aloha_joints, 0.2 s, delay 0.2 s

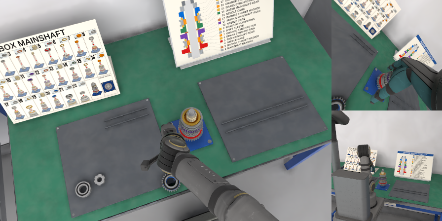R joints 8 -5 32 129 -38 33 63, 419 106 163, -4 -7 -100, 98 -18 -3, 53, tips 12 -6 105, 12 83 106, 5 37 62. Torso joints 507. Base. Camera 151 165 983, 41 -9 -91, -31 -95 -5
[0.137, -0.084, 0.565, 2.257, -0.672, 0.575, 1.095, 0.66, 0.012, -0.006, 0.105, 0.012, 0.083, 0.106, 0.005, 0.037, 0.062, 0.507, 0.000, 0.000, 0.000]

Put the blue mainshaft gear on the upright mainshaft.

[-0.068, 0.244, 0.749, 2.210, -1.080, 1.077, 1.777, 0.65, 0.013, -0.006, 0.105, 0.012, 0.084, 0.106, 0.005, 0.037, 0.063, 0.507, 0.000, 0.000, 0.000]
